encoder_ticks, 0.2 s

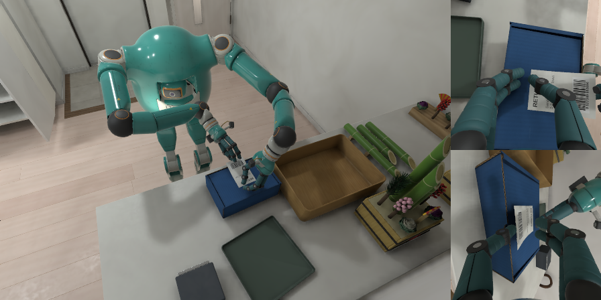R joints 104 25 -88 110 19 -80 105, 515 139 119, 80 35 -49, 50 8 86, 30, tips 0 -24 146, 12 23 146, -12 23 146. L joints 83 48 -40 66 -86 83 -138, 633 145 105, 6 -53 -85, -98 -20 5, 9, tips 0 12 146, 12 -11 146, -12 -16 148. Torso joints 427. Base. Camera 1093 -94 897, -61 21 -76, 31 95 1
3234,2335,1051,3303,2259,1140,3248,30,0,-24,146,12,23,146,-12,23,146,2988,2593,1592,2797,1066,2992,474,9,0,12,146,12,-11,146,-12,-16,148,427,0,0,2048

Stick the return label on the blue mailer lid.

3236,2335,1053,3301,2262,1142,3246,30,0,-24,146,12,23,146,-12,23,146,2985,2588,1589,2786,1065,2992,469,14,0,12,146,12,-11,146,-12,-25,151,426,0,0,2048
